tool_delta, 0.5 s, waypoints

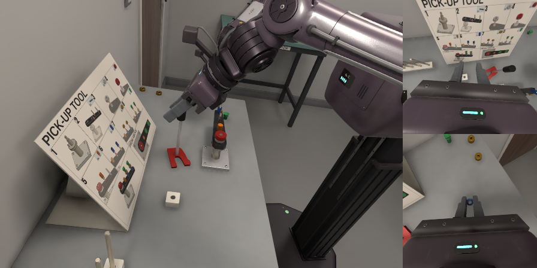R 27 496 878, -50 82 26, 46 0 89, 14. L -16 302 450, -59 80 14, 24 0 97, 30. Base. Camera 584, 9 62 78, 99 -14 0

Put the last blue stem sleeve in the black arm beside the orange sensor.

R406417339524502466486 L500500500 B500500500
